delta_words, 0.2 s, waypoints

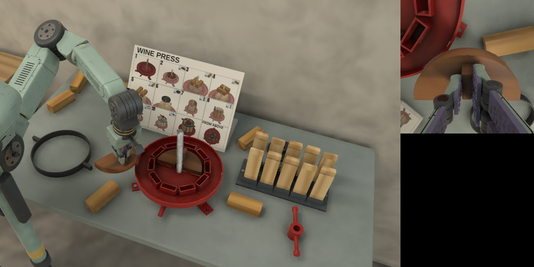R -186 907 774, -14 98 17, -77 0 -64, 11. Base. Camera 1068, 4 72 69, 100 -6 0

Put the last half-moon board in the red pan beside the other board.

R right 45 up 4 near 43 tipnear 1 cw 25 close 11
